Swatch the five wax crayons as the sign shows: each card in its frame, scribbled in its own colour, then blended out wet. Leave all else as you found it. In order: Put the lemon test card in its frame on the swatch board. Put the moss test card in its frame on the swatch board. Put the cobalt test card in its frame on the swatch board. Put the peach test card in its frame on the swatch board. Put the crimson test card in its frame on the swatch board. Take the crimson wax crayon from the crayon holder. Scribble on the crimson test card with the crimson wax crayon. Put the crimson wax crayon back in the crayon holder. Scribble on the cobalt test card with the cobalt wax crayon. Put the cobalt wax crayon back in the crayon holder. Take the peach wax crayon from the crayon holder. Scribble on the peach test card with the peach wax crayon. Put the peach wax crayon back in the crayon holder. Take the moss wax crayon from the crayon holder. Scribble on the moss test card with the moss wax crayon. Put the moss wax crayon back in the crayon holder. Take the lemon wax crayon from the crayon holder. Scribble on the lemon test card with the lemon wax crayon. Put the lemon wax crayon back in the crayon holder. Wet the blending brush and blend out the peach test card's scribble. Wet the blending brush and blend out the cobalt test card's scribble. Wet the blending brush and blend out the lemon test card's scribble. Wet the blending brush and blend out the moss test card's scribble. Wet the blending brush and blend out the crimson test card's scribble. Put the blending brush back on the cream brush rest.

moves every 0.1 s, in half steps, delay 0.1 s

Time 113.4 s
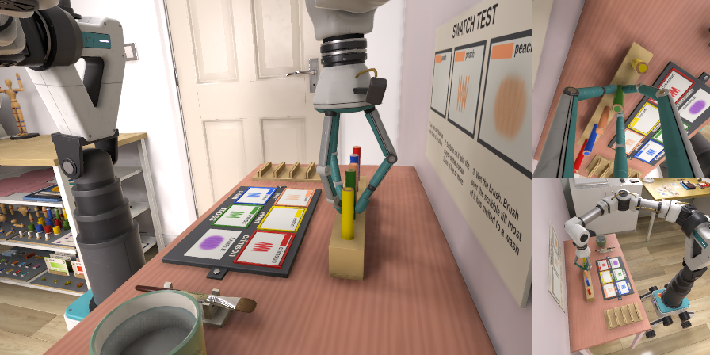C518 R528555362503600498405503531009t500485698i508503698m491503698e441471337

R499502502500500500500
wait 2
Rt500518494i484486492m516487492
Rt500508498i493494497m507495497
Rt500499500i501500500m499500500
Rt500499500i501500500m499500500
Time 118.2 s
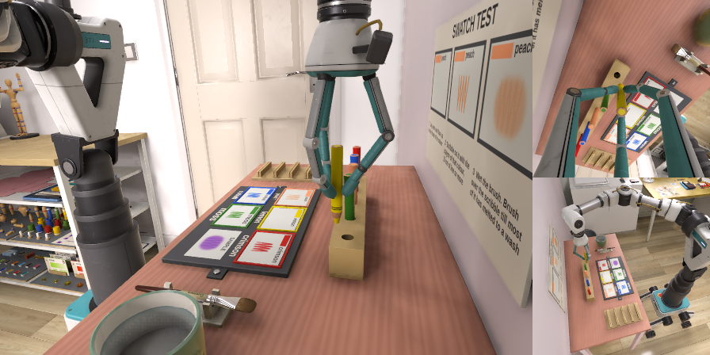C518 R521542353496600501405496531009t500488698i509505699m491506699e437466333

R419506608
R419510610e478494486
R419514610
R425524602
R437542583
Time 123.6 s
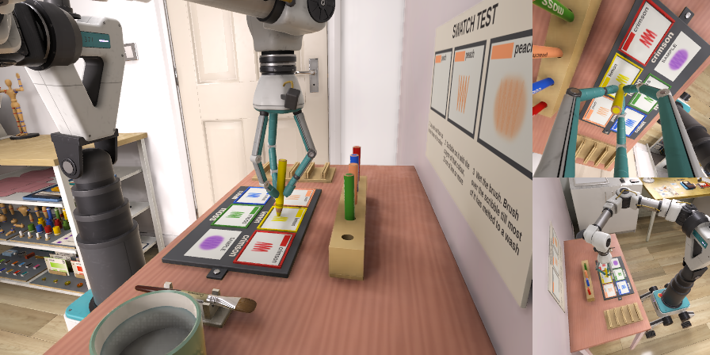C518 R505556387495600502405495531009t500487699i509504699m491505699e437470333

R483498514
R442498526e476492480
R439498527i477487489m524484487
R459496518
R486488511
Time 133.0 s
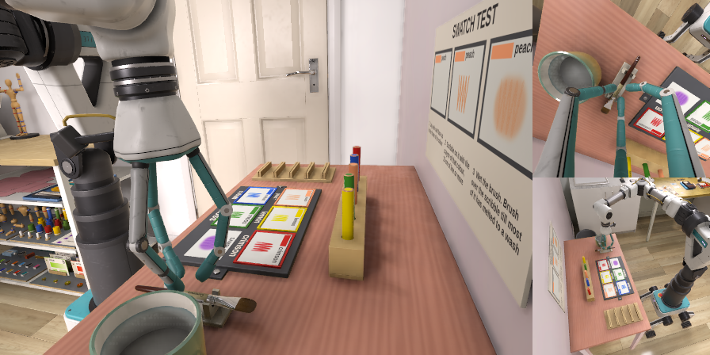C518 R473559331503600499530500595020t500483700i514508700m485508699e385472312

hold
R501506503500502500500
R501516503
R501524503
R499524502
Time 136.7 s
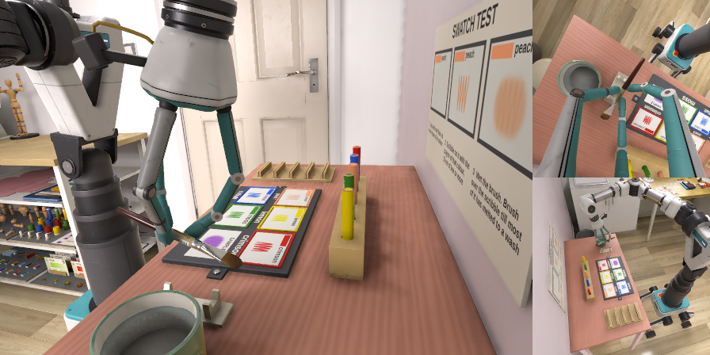C518 R471543329468594510531500595017t500492699i515511700m485511700e405466316

R468474465508500526500
R477484478504500515500e515494507
hold
hold
hold
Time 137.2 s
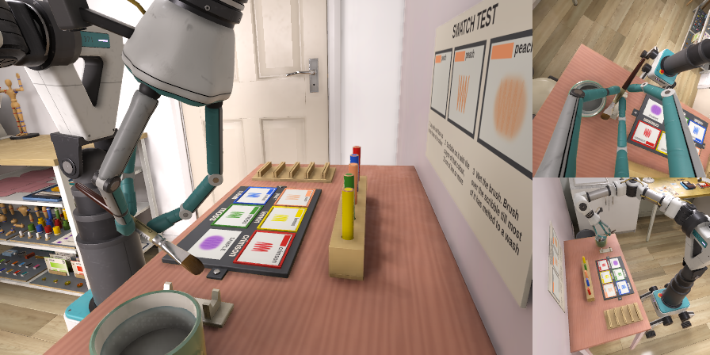C518 R465537323453587516531499595017t500492699i515511700m485511700e410465318

hold
R489500471
R478502442
R473516426
R474532431
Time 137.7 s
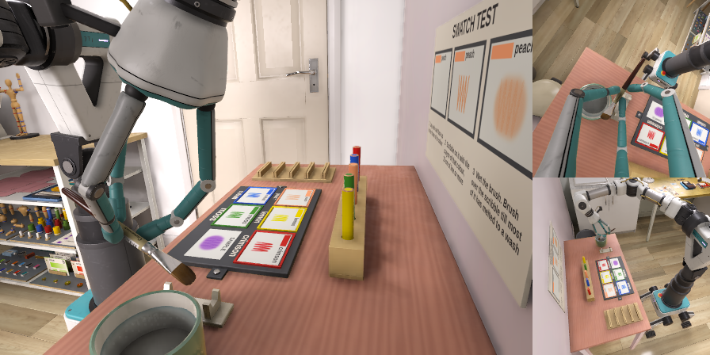C518 R463537318452587516531500595017t500492699i515511700m485511700e409465318

R481554450
R490566469
R498556499
R504536520498498499500
R501514512
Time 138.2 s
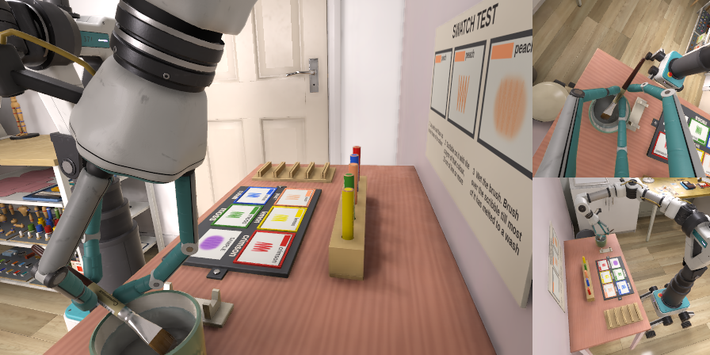C518 R461548310452586516531500595017t500492699i515511700m485511700e408469317

R495502491
R495498496
R500498513
R500498509
R497496492
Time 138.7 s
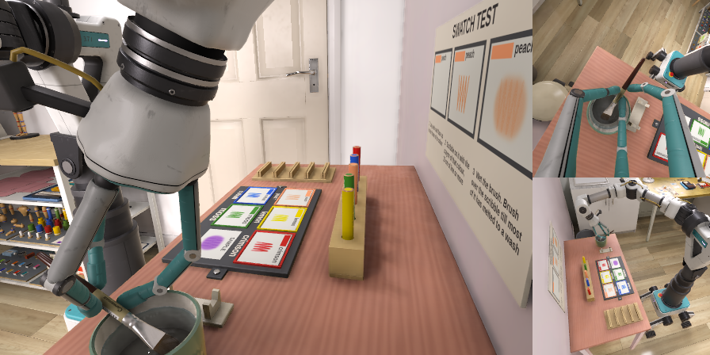C518 R461549311452587515530500595017t500492699i515511700m485511700e408470317

R497496497
R500496513
R501496512
R497492497
R495476491
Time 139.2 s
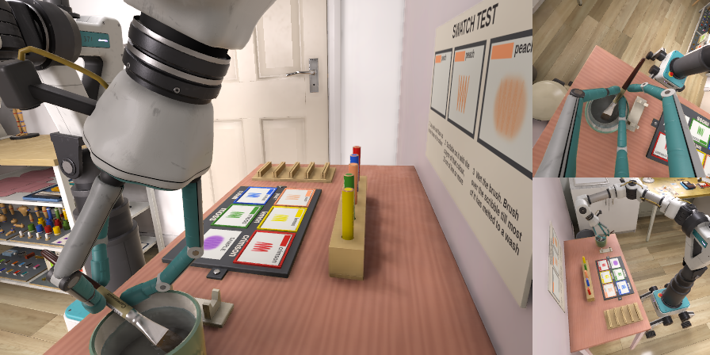C518 R461549311452587515530500595017t500492699i515511700m485511700e408470317

R497456501
R505432527e505470504
R513420552e510466507
R523436588
R532462616
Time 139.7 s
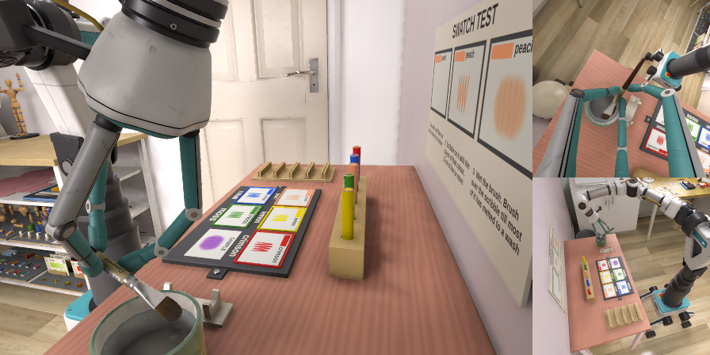C518 R462540314453587515530500595017t500492699i515511700m485511700e408466317

R541490636
R546506644
R548512645
R548516645
R548518645e567506535
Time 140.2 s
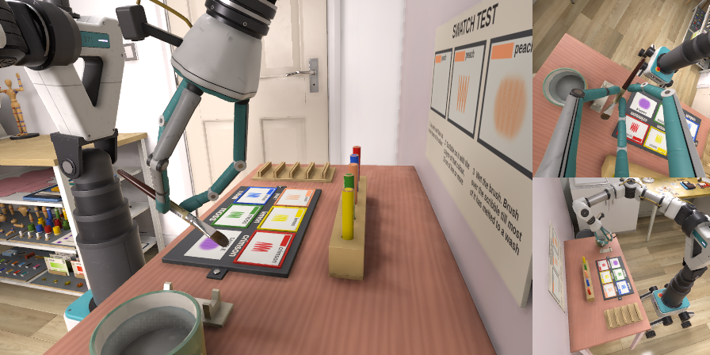C518 R471538340452587514530501595017t500492699i515511700m485511700e416465320

R548518645
R548518645
R548518645
R549518643
R549518643
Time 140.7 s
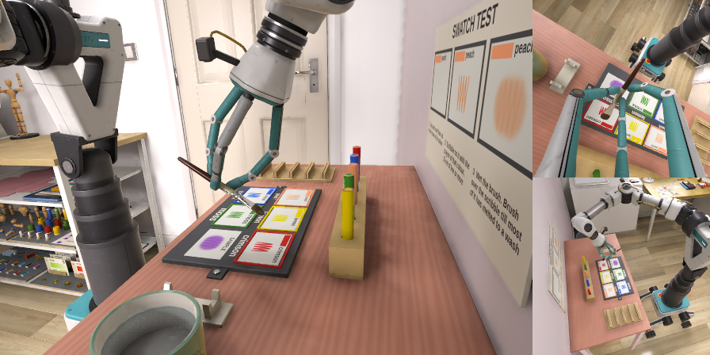C518 R481542368452587515530501595017t500492699i515511700m485511700e430466328

R549518643
R548518645
R548518645
R549520643
R546526635
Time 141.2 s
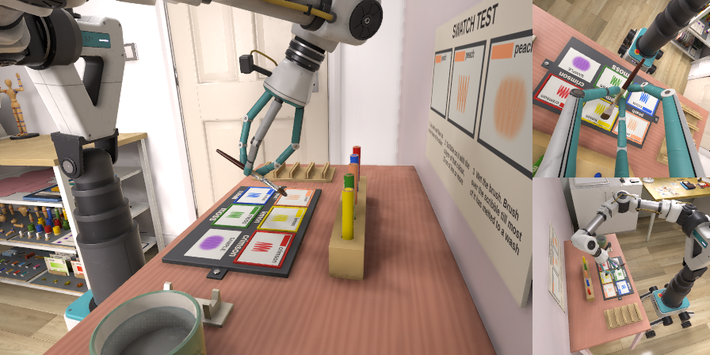C518 R492547395452587515530501595017t500492699i515511700m485511700e447470342

R541534622
R529540595
R519540564
R508530535
hold
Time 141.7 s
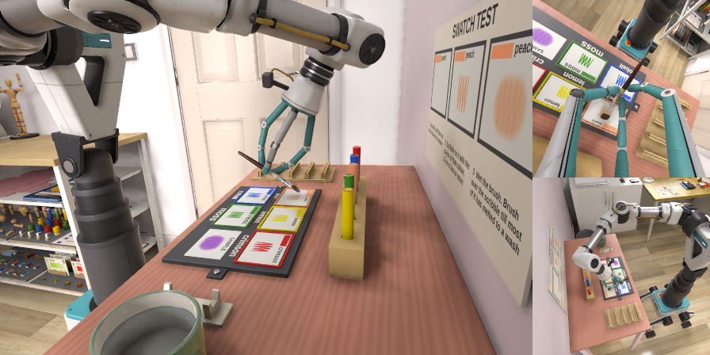C518 R499554415452586515530500595017t500492699i515511700m485511700e459475357

hold
hold
hold
R497506501
R492514503
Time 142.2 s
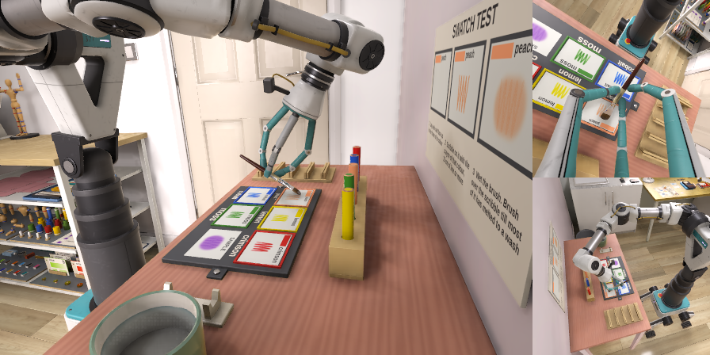C518 R500555416452587515530500595017t500492699i515511700m485511700e459476358

R461516513e490502482
R432510524
R433502522500502500500
R461498513
R518498495
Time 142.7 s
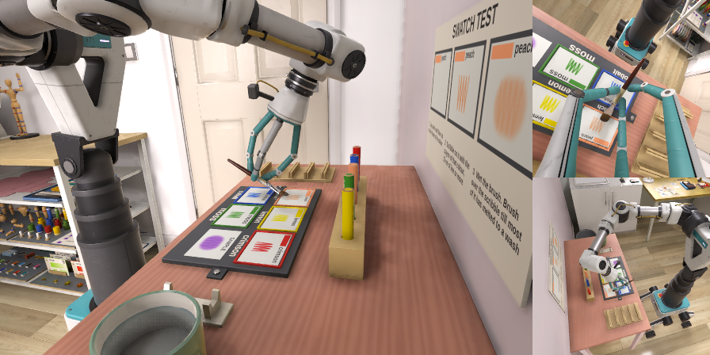C518 R491557419453587515531500595017t500492699i515511700m485511700e457476354

R562498485
R563498483
R535498492
R479498508
R435498521
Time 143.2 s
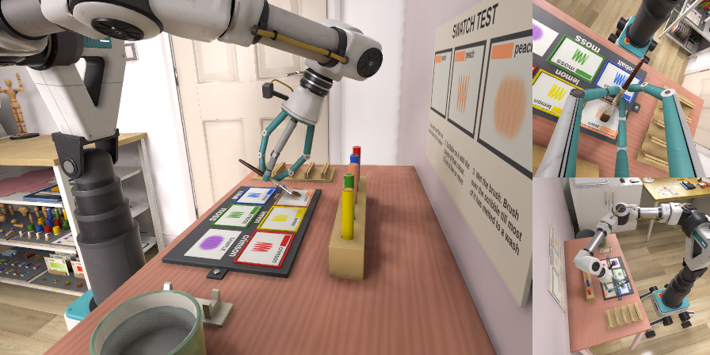C518 R499558417452586516531500595017t500492699i515511700m485511700e459477358

R434496520
R460496510
R515496483
R555498462
R557498462
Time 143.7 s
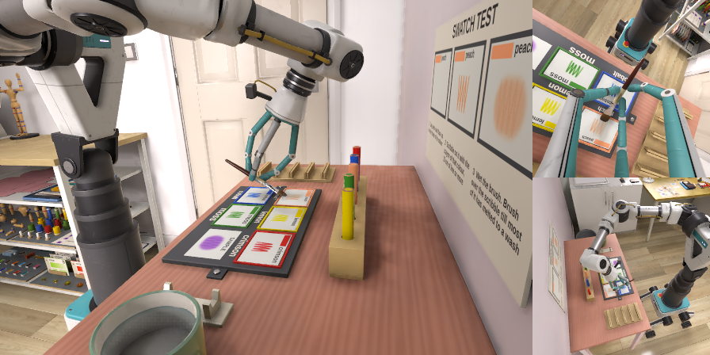C518 R492557418453587516531500595017t500492699i515511700m485511700e456476353

R531500477
R475498502
R434498518
R433498522
R461498513
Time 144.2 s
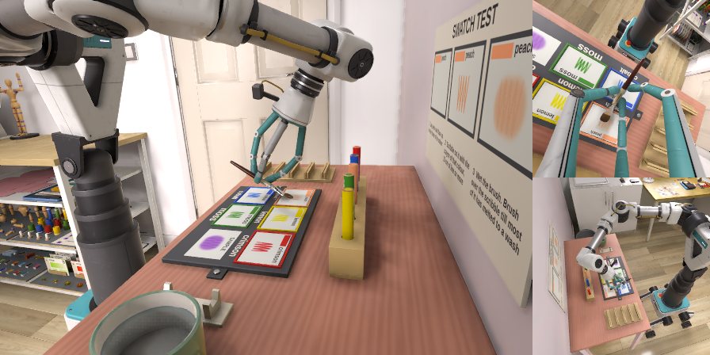C518 R492558415452587516531500595017t500492699i515511700m485511700e456477353

R519498498
R562498485
R565498484
R535498492
R477498507
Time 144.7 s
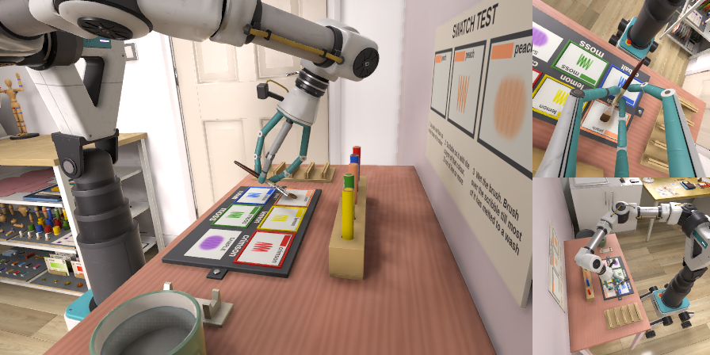C518 R497558414452586516531500595017t500492699i515511700m485511700e457477355

R434494518
R430482508
R448468485
R466462445
R470464411e449476439
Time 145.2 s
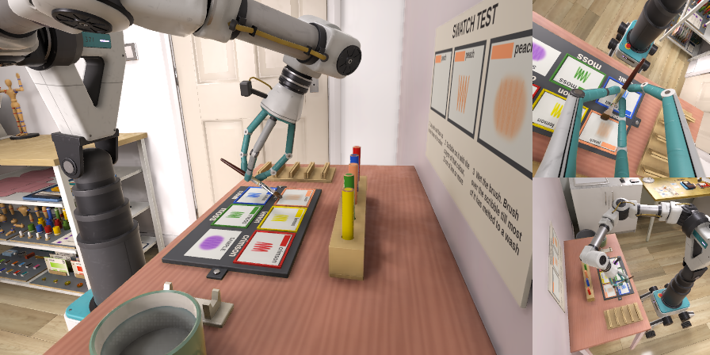C518 R488555413453587515531500595017t500492699i515511700m485511700e454475350

R469466385e439474432
R466468372
R465468365
R465470365
R466470363
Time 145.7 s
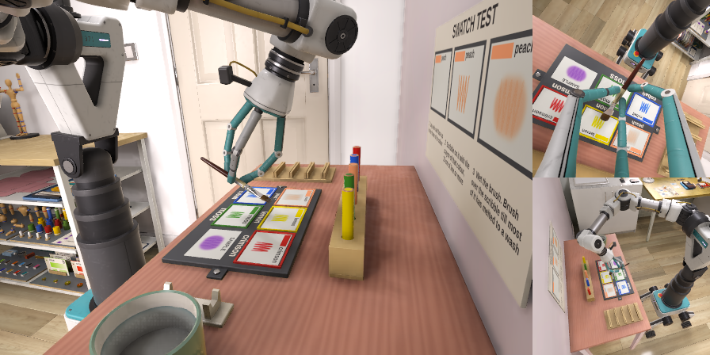C518 R482549390453587516531500595017t500492699i515511700m485511700e441470337

R465470365
R465470365
R465468365
R465468365
R465468365
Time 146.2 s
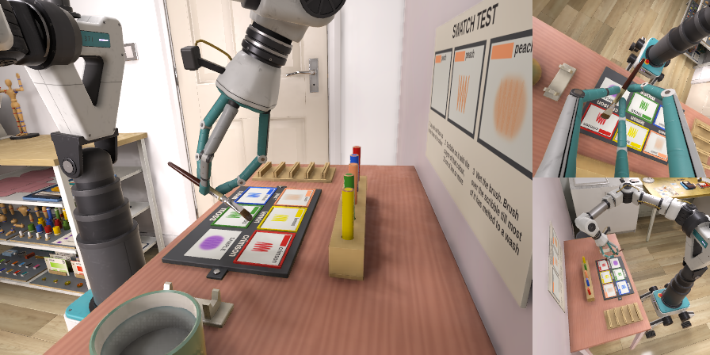C518 R475543363453587516531499595017t500492699i515511700m485511700e426468326

R465470365e445486472
R465472365
R466476368
R467480375
R472486397
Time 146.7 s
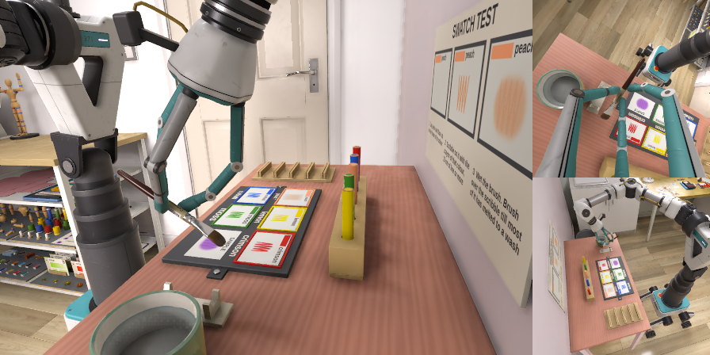C518 R468538336453587516531499595017t500492699i515511700m485511700e414465320

R480490425
R487494457
hold
hold
hold
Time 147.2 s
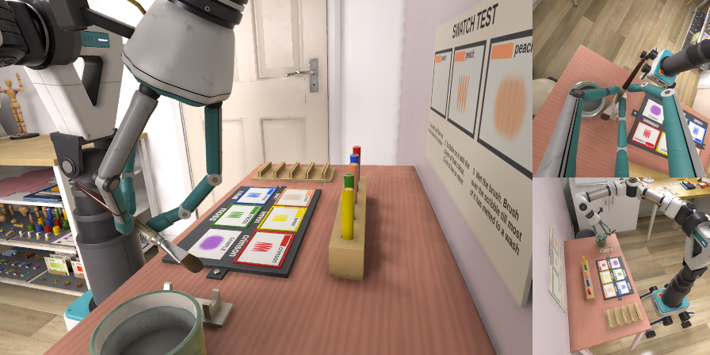C518 R465537323452586516531500595017t500492699i515511700m485511700e410465318

hold
hold
hold
R487498470
R478500437
